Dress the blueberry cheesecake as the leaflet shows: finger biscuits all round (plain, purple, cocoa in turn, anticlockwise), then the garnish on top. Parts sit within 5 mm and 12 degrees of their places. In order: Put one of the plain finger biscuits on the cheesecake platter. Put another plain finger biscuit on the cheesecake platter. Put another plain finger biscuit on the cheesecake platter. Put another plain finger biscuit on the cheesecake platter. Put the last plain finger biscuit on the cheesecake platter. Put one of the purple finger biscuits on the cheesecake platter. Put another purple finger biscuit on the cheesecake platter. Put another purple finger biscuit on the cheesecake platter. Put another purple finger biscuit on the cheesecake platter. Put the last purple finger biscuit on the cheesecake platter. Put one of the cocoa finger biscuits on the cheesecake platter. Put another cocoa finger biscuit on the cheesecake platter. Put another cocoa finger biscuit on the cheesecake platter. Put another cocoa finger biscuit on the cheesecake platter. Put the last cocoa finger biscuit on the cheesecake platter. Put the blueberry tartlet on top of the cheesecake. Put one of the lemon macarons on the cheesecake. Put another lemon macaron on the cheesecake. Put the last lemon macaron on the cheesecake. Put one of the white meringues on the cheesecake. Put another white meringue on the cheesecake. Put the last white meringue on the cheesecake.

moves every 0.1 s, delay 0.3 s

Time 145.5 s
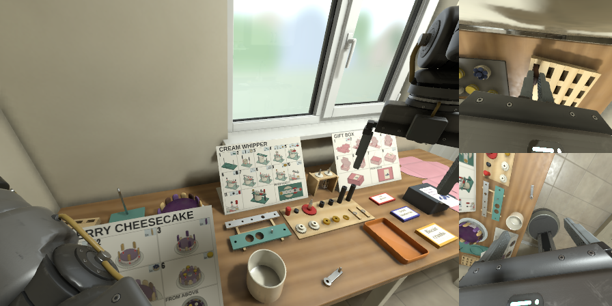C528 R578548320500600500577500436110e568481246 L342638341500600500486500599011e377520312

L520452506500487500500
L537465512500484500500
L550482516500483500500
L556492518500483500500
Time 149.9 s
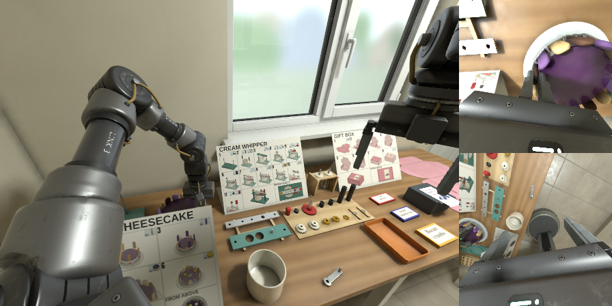C528 R578548320500600500577500436110e568481246 L473636384500600500400500501011e439519359

L500499500500500500511
hold
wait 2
L500492499
L500478500
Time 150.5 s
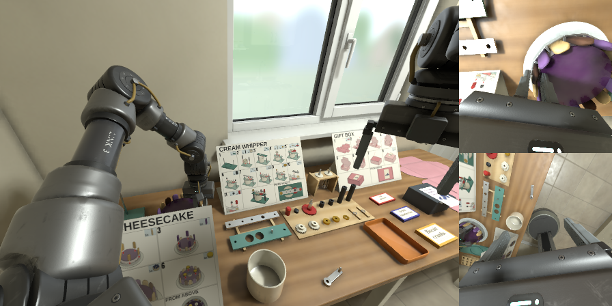C528 R578548320500600500577500436110e568481246 L473635384500600500400500501022e439519359

L491469497
L475470493
L458479488500500500528
L447490487
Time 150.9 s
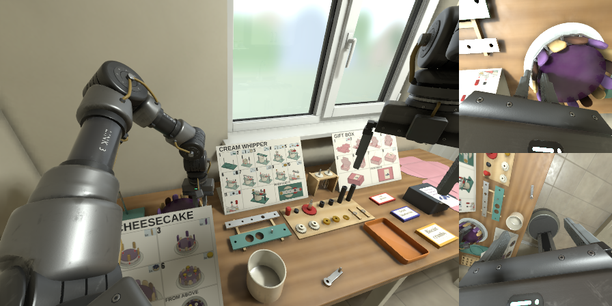C528 R578548320500600500577500436110e567481246 L472629384500600500400500501022e436514356

L442497486
L440500485
L440500483499501501500
L441500482e460499471
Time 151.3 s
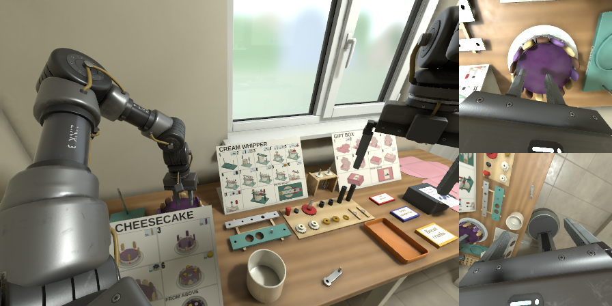C528 R578548320500600500577500436110e568481246 L456623380501600501400501501046e423511350

L441500482e466495469
L441500482e471492468
L441500480e475490468
L442500478e480488469
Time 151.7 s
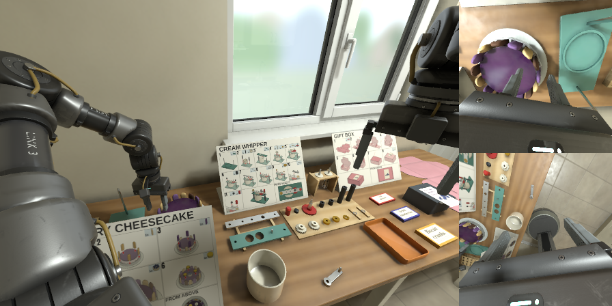C528 R578548320500600500577500436110e568481246 L433623373501600500400501502050e403512339

L443500475
L445499473
L446499471
L447500468
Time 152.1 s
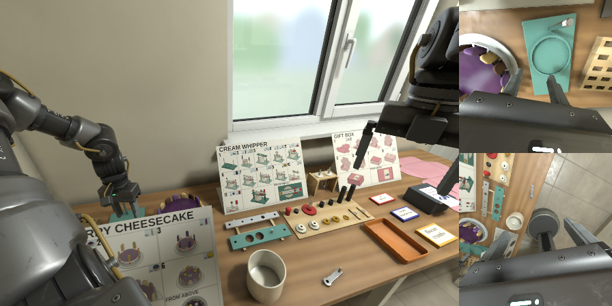C528 R578549320500600500577500436110e568481246 L407623364500600500400500502050e391508323

L449501464
L452502461
L455503457500501500500
L458504455
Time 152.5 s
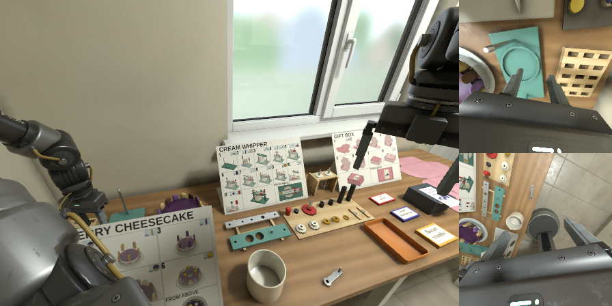C528 R578549320500600500577500436110e568481246 L386624351500600500400500502050e386504311

L462507452
L466511450
L470516449
L474523450
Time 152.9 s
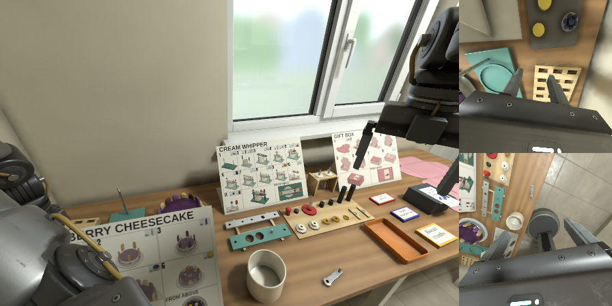C528 R578549320500600500577500436110e568481246 L369626334501600500400501503050e382503300

L480530459
L488533473
L494527486
L498514494
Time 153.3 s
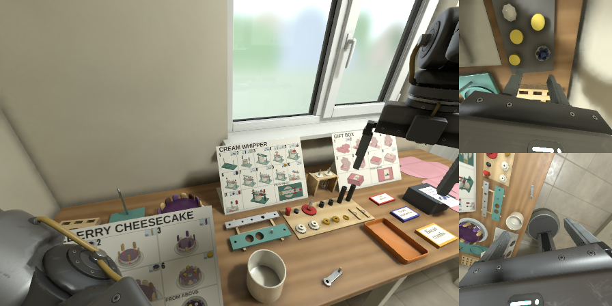C528 R578548320500600500577500436110e568481246 L359634315501600500400501503050e376508291

hold
L501499500
L501499500
hold
